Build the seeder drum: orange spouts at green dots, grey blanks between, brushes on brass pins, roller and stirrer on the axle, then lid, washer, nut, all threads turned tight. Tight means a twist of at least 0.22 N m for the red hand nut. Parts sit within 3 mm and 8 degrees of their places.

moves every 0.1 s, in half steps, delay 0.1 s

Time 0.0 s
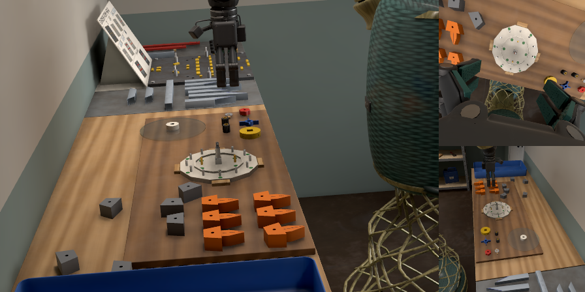C521 R500616655501600500499500600112e555503746

hold
R501502494500496500500
R505506485500490500500
R510516467500480500500
R515530448500470500485
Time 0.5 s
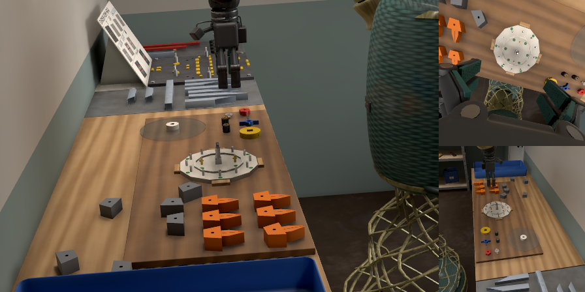C521 R501617653500600500494500600112e554503746

R521546427500456500500e452528453
R527556407500444500500e440538440
R531562394500434500500e434546427
R535564386500430502500e434554417
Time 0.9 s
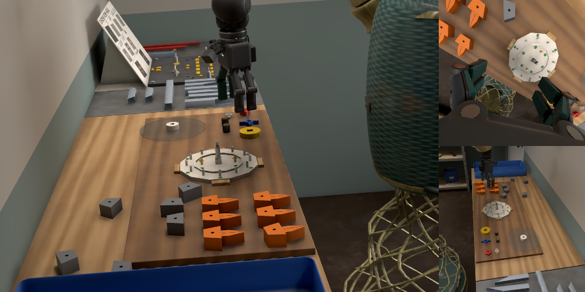C521 R507628633501600501453499588097e541512731

R535564382498428502500
R535564382498428500500
R535566384498428500500e446570407
R535566384498428500500e449576408
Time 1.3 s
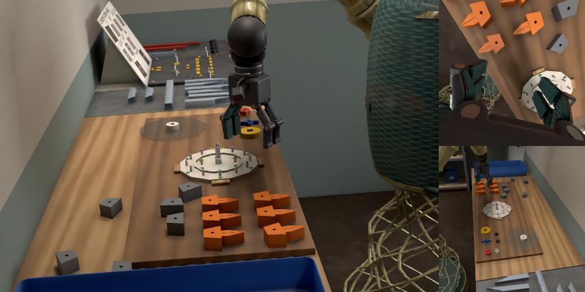C521 R513641611500600501418499557097e532521716

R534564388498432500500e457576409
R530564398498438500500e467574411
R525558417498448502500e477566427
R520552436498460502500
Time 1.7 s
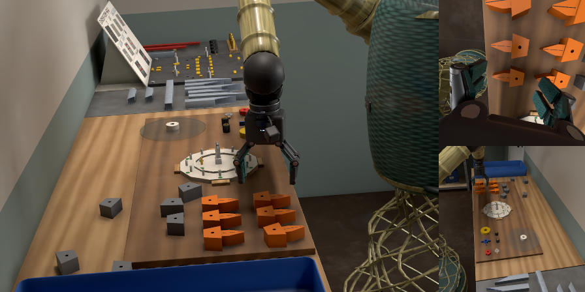C521 R521656587500600501400500508097e521541692

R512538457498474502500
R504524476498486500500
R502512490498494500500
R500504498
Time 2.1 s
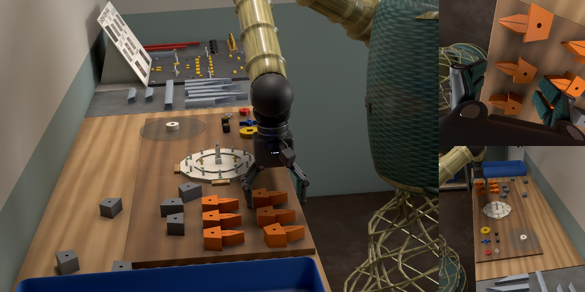C521 R522662580500600501400500494097e520547686

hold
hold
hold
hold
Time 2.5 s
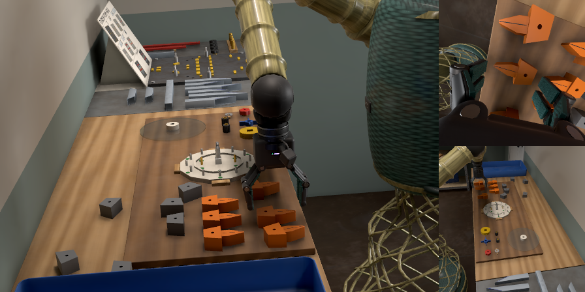C521 R522662580500600500400500494097e520547686

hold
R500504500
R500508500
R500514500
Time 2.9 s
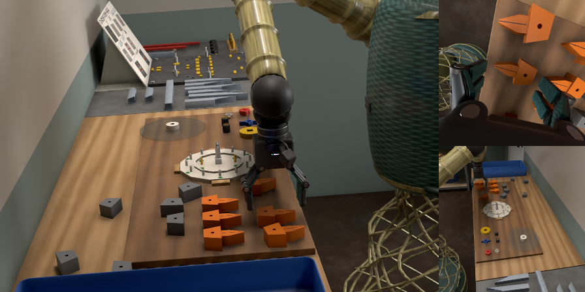C521 R522663580500600500400500494097e520547686

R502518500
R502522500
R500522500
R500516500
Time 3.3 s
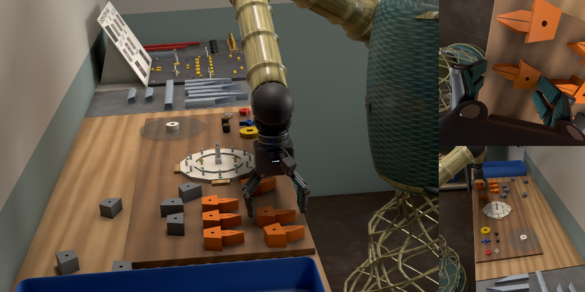C521 R523667580500600500400500494097e519549684

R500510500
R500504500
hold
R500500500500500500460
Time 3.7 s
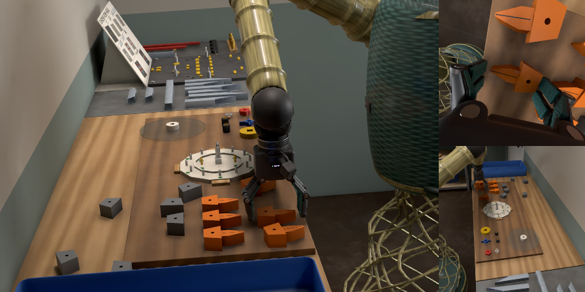C521 R522669580500600500400500494097e519550684

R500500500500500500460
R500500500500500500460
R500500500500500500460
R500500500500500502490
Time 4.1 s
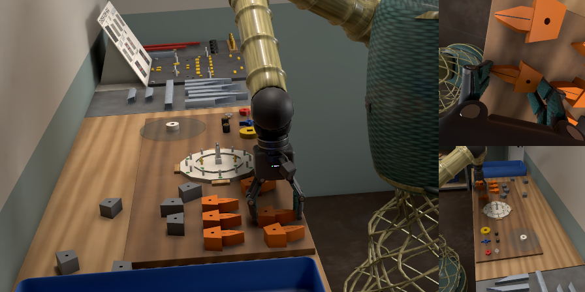C521 R522669580500600500400500494080e519550684

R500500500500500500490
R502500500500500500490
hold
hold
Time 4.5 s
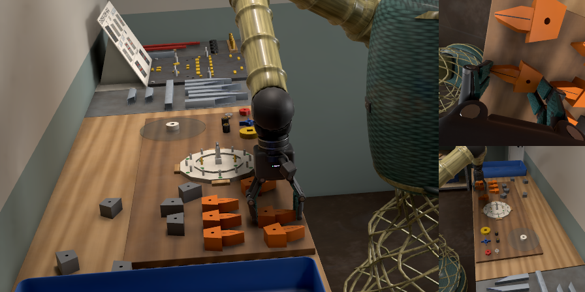C521 R522669580500600500400500494080e519549684

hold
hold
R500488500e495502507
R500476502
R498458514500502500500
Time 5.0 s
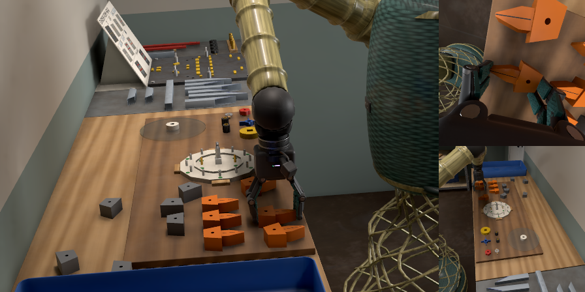C521 R523667580500600500400500494080e519549685

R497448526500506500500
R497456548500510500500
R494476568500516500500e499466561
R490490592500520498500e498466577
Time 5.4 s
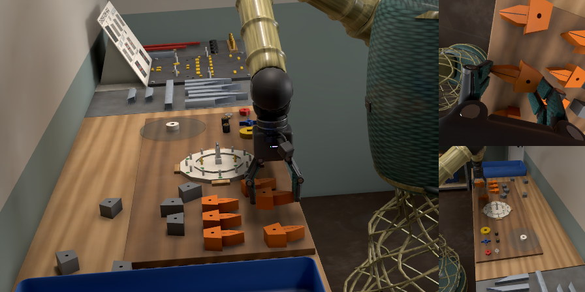C521 R522659586499600500400499499080e521542691

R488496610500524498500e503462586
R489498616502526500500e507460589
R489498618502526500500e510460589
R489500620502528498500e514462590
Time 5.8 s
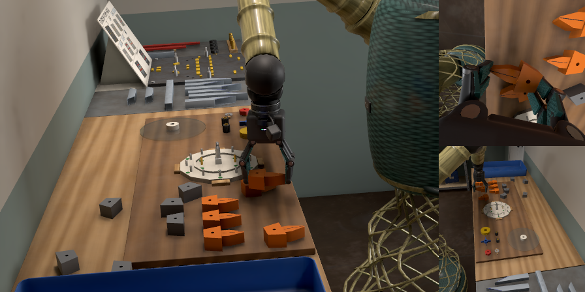C521 R520658611499600500402499518080e522532714

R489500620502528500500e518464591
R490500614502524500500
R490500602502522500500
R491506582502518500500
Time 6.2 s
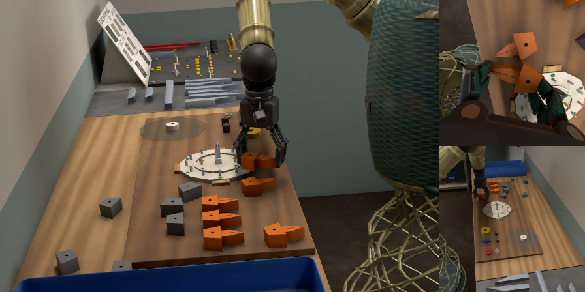C521 R518658633499600500406499535080e525527729

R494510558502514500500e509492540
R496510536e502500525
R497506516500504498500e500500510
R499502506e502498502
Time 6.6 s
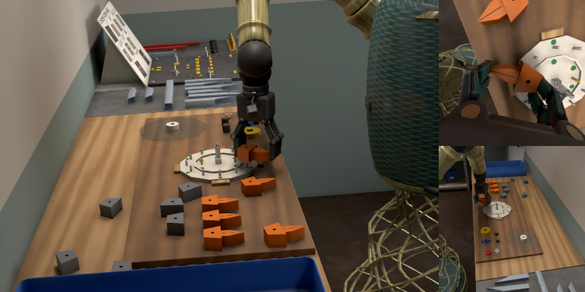C521 R516660647499600500410499545080e527524738

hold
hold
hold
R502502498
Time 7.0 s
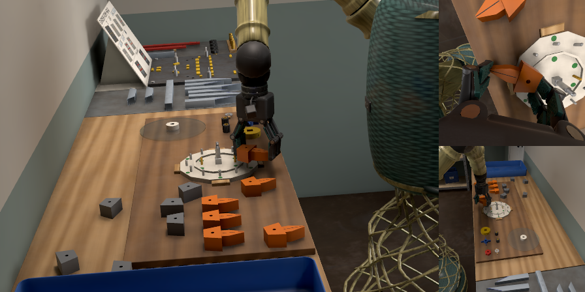C521 R516660648500600500411500545080e528524739

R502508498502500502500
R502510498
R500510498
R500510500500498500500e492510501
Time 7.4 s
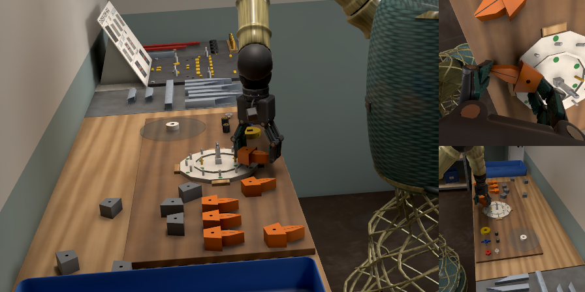C521 R517662648499600501411499546080e528524736

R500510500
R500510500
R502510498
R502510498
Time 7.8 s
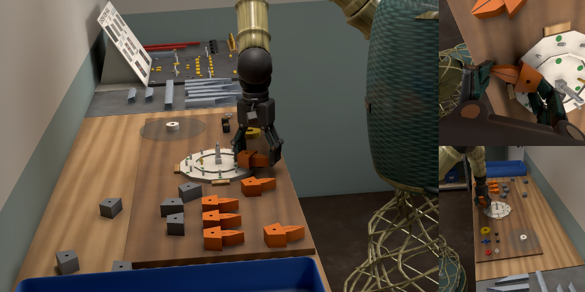C521 R516664648499600501411499545080e526525736

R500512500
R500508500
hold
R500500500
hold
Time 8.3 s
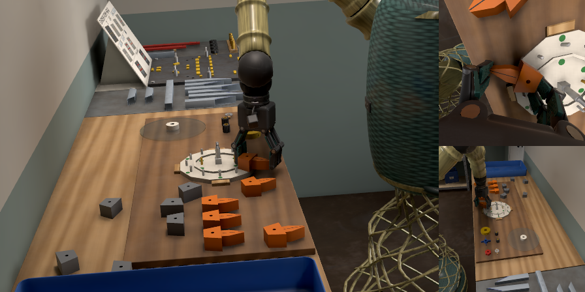C521 R517666648499600501411499545080e526526735

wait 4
R500500500500500500511
hold
hold
hold
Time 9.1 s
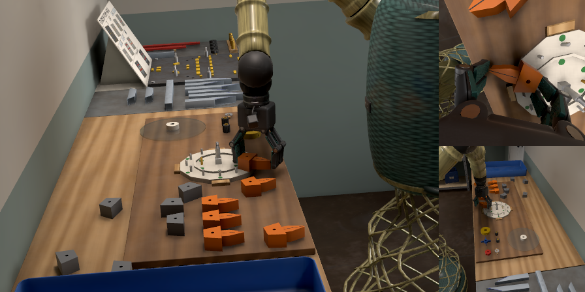C521 R516666648499600501411499545091e526526735

R500496498
R500486498
R502472498
R502458498500498500500
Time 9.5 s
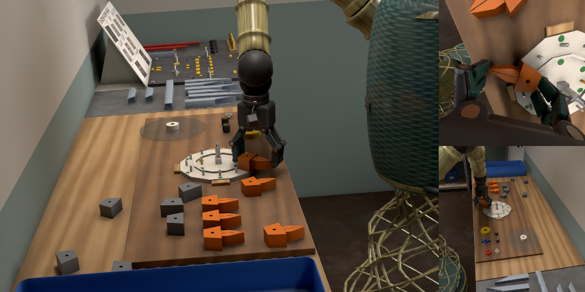C521 R516664648499600501411499545091e526525735

R500458488500492500500
R499472469500482500500
R501490449500468498506e475526481
R501502425500454498500e460542464
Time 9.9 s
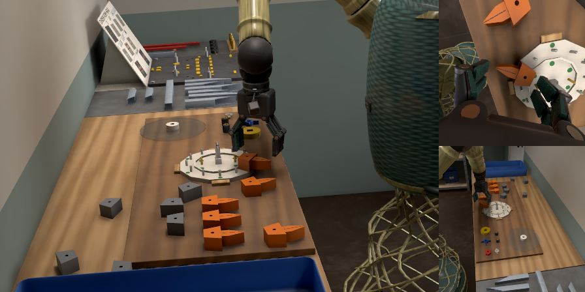C521 R517656643499600501407499536091e526525736

R502510411500442500500e455550445
R502514401500438500500e457554435
R503516405498440500500e461556436
R502518423498452500500e469548446
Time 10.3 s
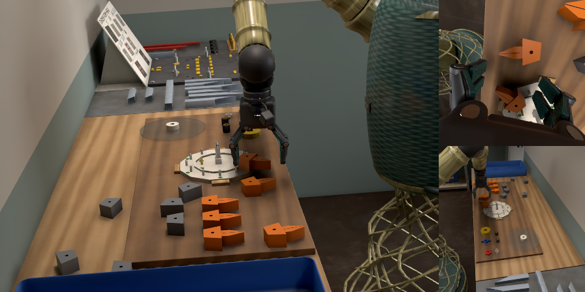C521 R517659624500600501400500493097e517537723

R501516447498466500500
R501510470498480500500
R500506486498490502500
hold
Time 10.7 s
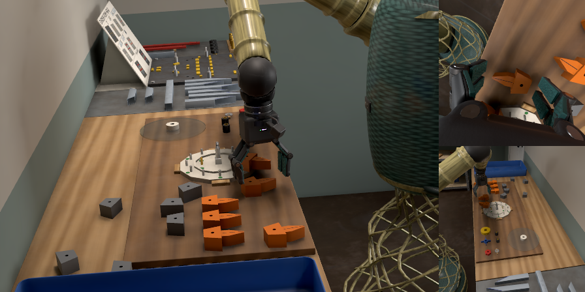C521 R517662613500600500404501471097e514542717

R500500500500500500500
hold
hold
R500504500
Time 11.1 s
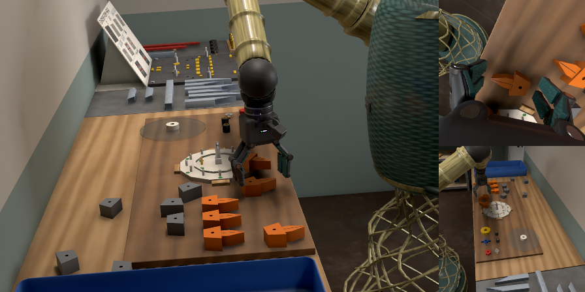C521 R517662613500600500405500470097e514542717

R502508500
R502514498
R500520498
R500522500
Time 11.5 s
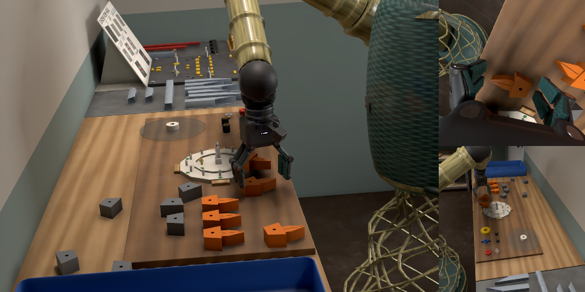C521 R517663613500600500405500470097e514543716

R500522500
R502518500e495512495
R502512498e494510497
hold
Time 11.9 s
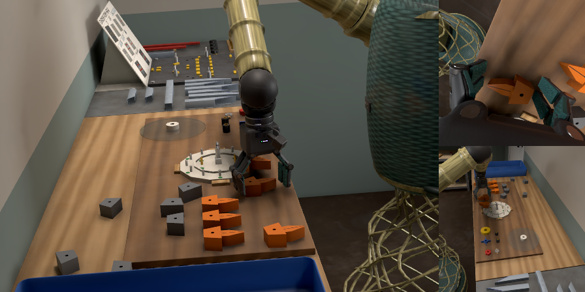C521 R517668613500600500405500470097e513545714

R500500500
R500500500500500500460
R500500500500500500460
R500500500500500500460
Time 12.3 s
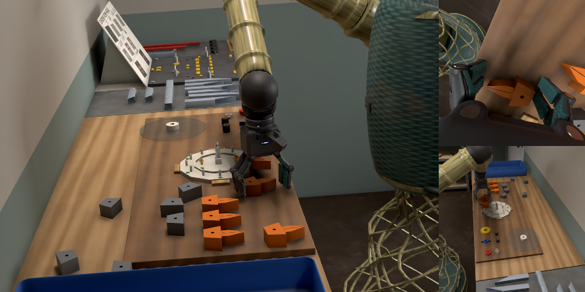C521 R517669613500600500405500470090e512545714

R500500500500498500460
R500500500500498500490
R500500500500500500490
R500500500500500500490
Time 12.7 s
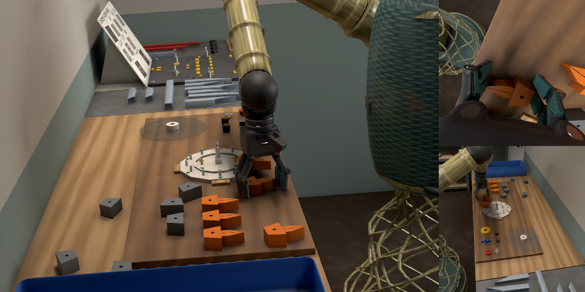C521 R517669613500600500405500470080e512546714

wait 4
R500488500
R501474504
R500454520500498500500
R499440538500496500500e512472557
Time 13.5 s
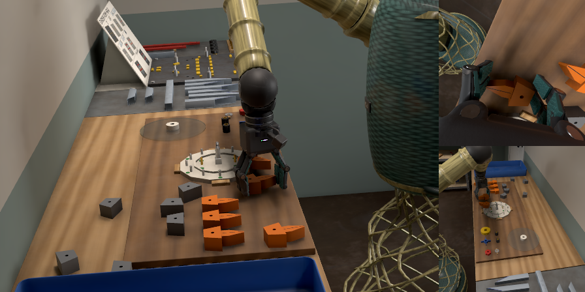C521 R517666613500600500405500469080e513544715

R497444562500492500500e510476579
R497460583500488500500e508482593
R496480601500486500500e508490605
R496492615502484500500e510496616
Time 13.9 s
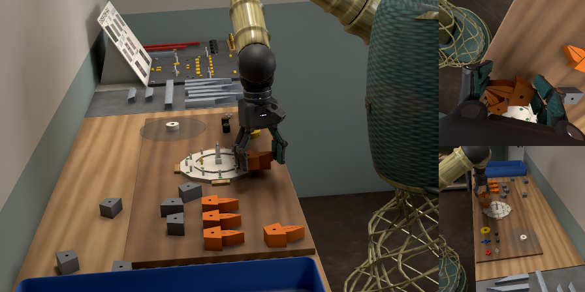C521 R517655626500600499407499464080e515539731

R497500621502482500500e513502620
R497500621502482500500e517504621
R497502607502484498500e519508607
R496502589502488498500e521510589
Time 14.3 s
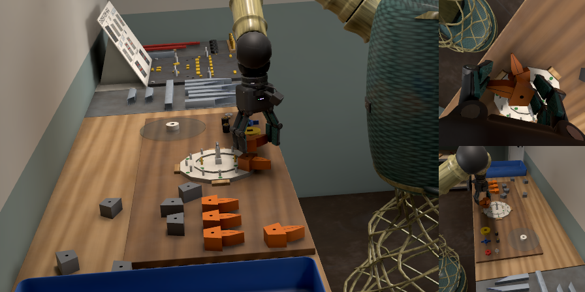C521 R516654651499600499412499452080e518539757

R497512564502492500500e513512561
R499520542502494500500
R500524522
R501522508
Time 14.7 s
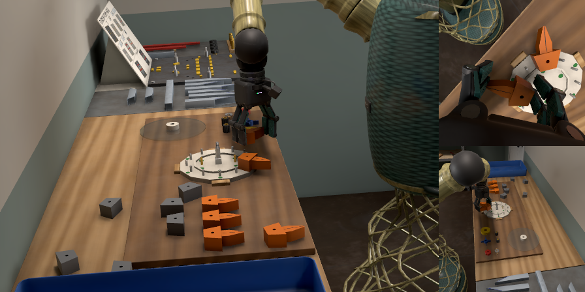C521 R516657667500600499416500446080e521542772

R500514500
hold
hold
hold
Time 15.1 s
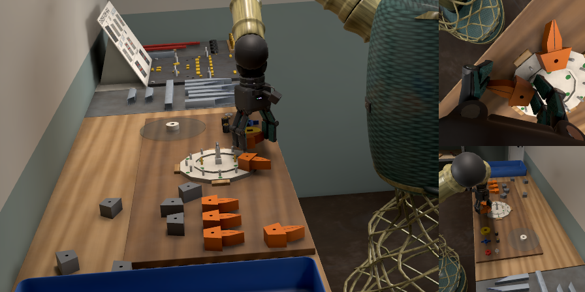C521 R516660667500600500416500446080e521542772

hold
R501502496500498500500
R501506496
R500508498
R500508500
R502510500
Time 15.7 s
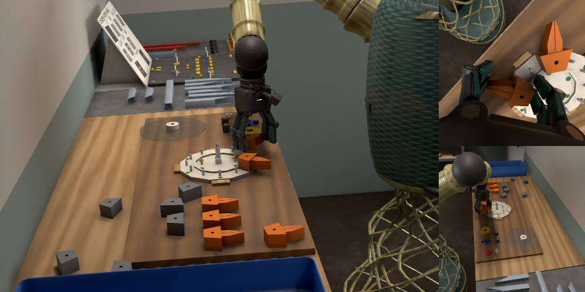C521 R516661667500600500416500445080e520543771

R502510500
R500510500
R500508500
R500508500
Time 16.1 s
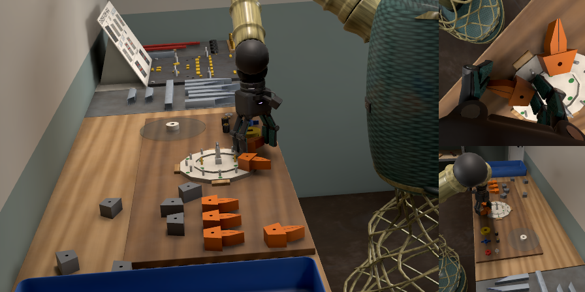C521 R516663667500600500416500445080e519543770

R502508498
R502510498
R500508500
hold
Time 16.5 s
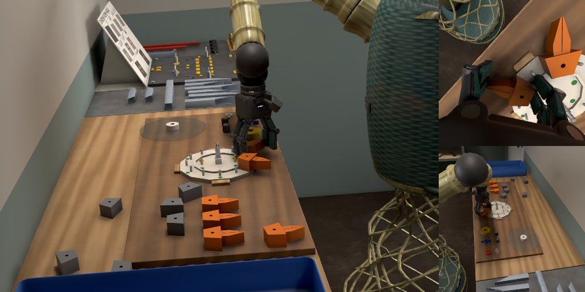C521 R516666667500600500416500445080e518544769

hold
R500502500500500500511
hold
hold
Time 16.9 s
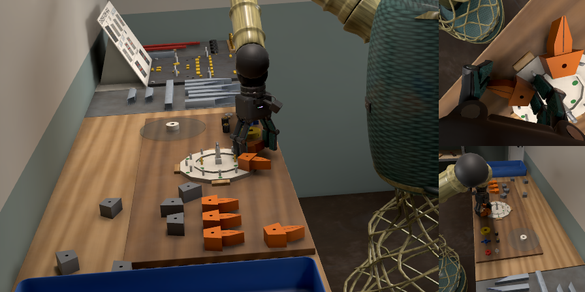C521 R516666667500600499417499445087e518544769

hold
R500496498
R500486500e501502508
R500476500
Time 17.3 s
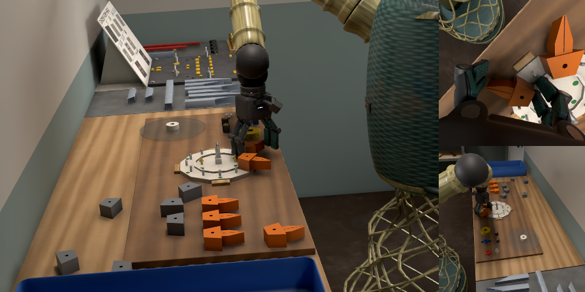C521 R516666667500600499416499445091e518544769

R501462496
R502454488
R505466470500502498500
R505484458500504498500e492498466
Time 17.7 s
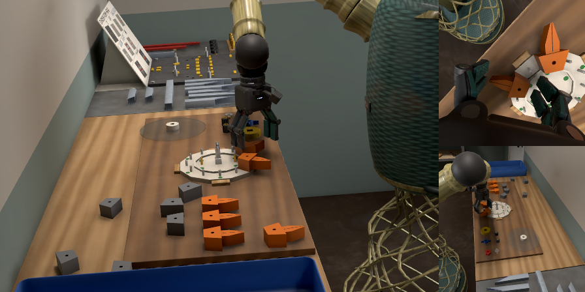C521 R516657665500600499416499445091e521540769

R502496468e481520482
R500500488500502500500e476540510
Re475548524
Re477550526
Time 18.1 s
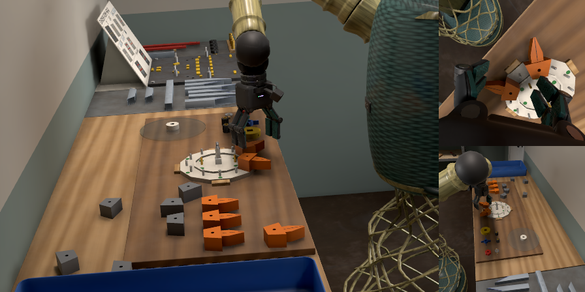C521 R516656660500600500415500447091e516547769

Re477552524
Re478552520
R500500500500500500506e478552518
R503500470500504500500e475534481
